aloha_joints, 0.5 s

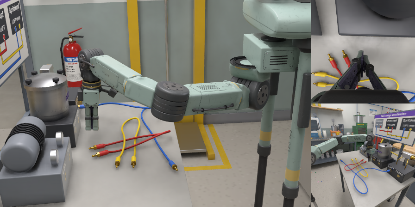R joints -43 100 81 95 84 96 124, 769 -50 913, 9 1 -100, 4 -100 0, 0. Torso joints 616. Base. Camera 589 1200 1503, -4 -92 -38, -100 5 -3
[-0.744, 1.737, 1.409, 1.654, 1.464, 1.671, 2.169, 0.00, 0.616, 0.000, 0.000, 0.000]

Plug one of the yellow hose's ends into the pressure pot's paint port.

[-0.836, 1.778, 1.386, 1.718, 1.422, 1.697, 1.866, 0.24, 0.616, 0.000, 0.000, 0.000]
